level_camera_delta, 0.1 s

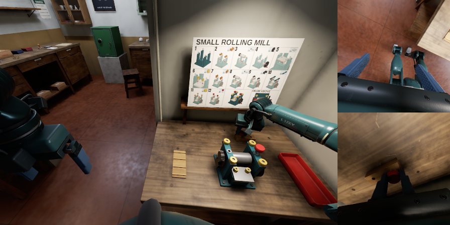R 387 497 463, 7 97 22, -94 -1 34, 28. L -251 282 146, 0 100 -1, 99 0 12, 110. Base. Camera 552, 0 61 79, 100 0 0

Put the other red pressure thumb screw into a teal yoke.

R500494500500500500472 B500500500
